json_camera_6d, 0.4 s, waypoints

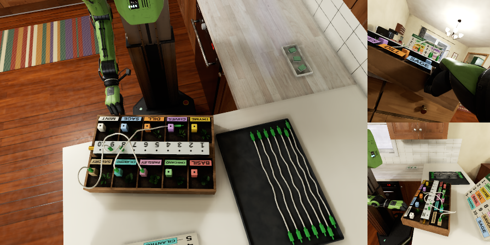R -281 -34 1101, 24 82 52, -3 54 -84, 0, tips 14 39 124, 18 49 125, 6 43 67, -10 41 61. Base. Camera 1934, -2 -43 -90
{"arm": {"position": [-0.281, -0.034, 1.101], "rotation": [0.971, -0.187, -0.149, -0.025, 0.538, -0.842], "gripper": 0.000, "thumb": [0.014, 0.039, 0.124], "index": [0.018, 0.049, 0.125], "middle": [0.006, 0.043, 0.067], "ring": [-0.010, 0.041, 0.061]}, "base": [0.000, 0.000, 0.000]}

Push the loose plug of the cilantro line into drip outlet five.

{"arm": {"position": [-0.281, -0.004, 1.082], "rotation": [0.976, -0.176, -0.125, -0.014, 0.528, -0.849], "gripper": 0.000, "thumb": [0.015, 0.043, 0.123], "index": [0.018, 0.049, 0.124], "middle": [0.006, 0.044, 0.069], "ring": [-0.010, 0.041, 0.061]}, "base": [-0.001, 0.000, -0.001]}
